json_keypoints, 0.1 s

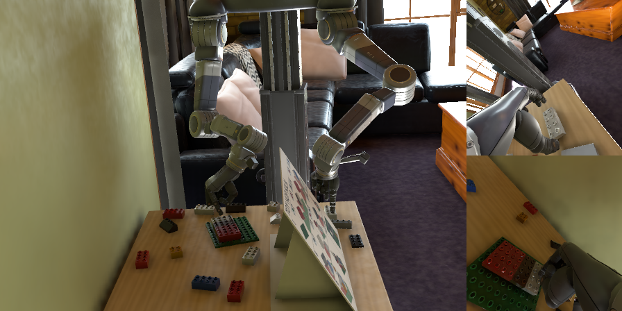R 442 -124 51, 0 0 -100, 41 -91 0, 0, tips 21 44 80, 17 48 124, 6 43 75, -10 40 66, -22 39 60. L 350 194 46, -1 -1 -100, 99 16 -1, 76, tips 15 -1 124, 24 -92 125, 7 -92 125, -10 -40 66, -22 -39 60. Base. Camera 2009 310 777, -92 -22 -32, -21 97 -8
{"right": {"points": [442.0, -123.4, 171.2, 438.0, -114.8, 51.1, 446.3, -133.0, 51.2], "thumb": [20.9, 44.1, 80.4], "index": [17.2, 47.9, 124.5], "middle": [6.3, 43.3, 74.7], "ring": [-10.1, 40.0, 66.1], "little": [-22.4, 38.8, 59.5]}, "left": {"points": [350.8, 195.2, 166.0, 397.5, 202.3, 45.6, 302.6, 186.7, 46.3], "thumb": [15.1, -0.9, 124.2], "index": [23.8, -92.0, 125.1], "middle": [6.9, -92.2, 125.2], "ring": [-10.0, -40.0, 65.8], "little": [-21.7, -38.8, 59.6]}, "base": [0.0, 0.0, 0.000]}

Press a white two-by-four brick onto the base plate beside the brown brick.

{"right": {"points": [440.9, -123.7, 166.6, 436.8, -115.2, 46.6, 445.1, -133.4, 46.7], "thumb": [20.8, 44.0, 80.4], "index": [17.1, 48.2, 124.9], "middle": [6.3, 43.3, 74.6], "ring": [-9.9, 40.0, 65.6], "little": [-22.4, 38.8, 59.4]}, "left": {"points": [351.1, 195.1, 165.8, 397.7, 202.2, 45.5, 302.8, 186.6, 46.2], "thumb": [15.2, -0.7, 124.2], "index": [23.8, -91.7, 125.1], "middle": [6.8, -92.4, 125.2], "ring": [-10.0, -40.1, 65.4], "little": [-21.5, -38.8, 59.0]}, "base": [0.1, 0.0, 0.000]}
